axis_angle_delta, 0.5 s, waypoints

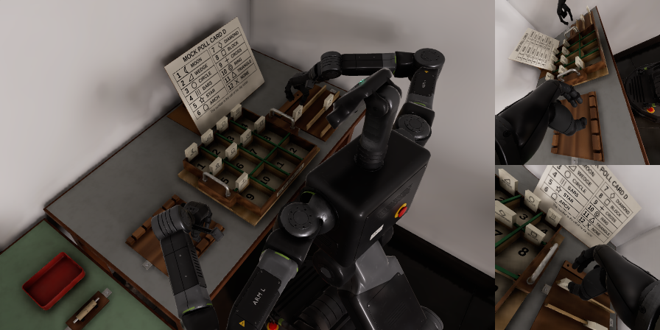R 490 -275 132, 0 0 -100, 98 20 0, 28, tips 15 26 124, 24 68 125, 7 68 126, -10 40 66, -21 39 59. L 255 347 165, 0 0 -100, -54 84 0, 30, tips 15 -25 124, 24 -70 125, 7 -69 125, -10 -41 66, -22 -39 60. Base. Camera -261 634 1150, 48 -42 -77, -66 -75 1

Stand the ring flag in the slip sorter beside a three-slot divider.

right position: 1.1 -3.1 -4.5; rotation: -0.72 -0.43 -0.55 0.2; gripper: 2.8; thumb: 0.0 0.0 0.0; index: 0.0 0.0 0.0; middle: 0.0 -0.1 0.0; ring: 0.0 0.0 0.0; little: -0.1 0.0 0.0
left position: 0.0 0.0 0.0; rotation: 0.75 -0.61 -0.24 0.1; gripper: 3.0; thumb: 0.0 0.1 0.0; index: 0.0 0.0 0.0; middle: 0.0 0.0 0.0; ring: 0.0 0.0 -0.1; little: 0.0 0.0 0.0
base: 0.0 0.0 0.0
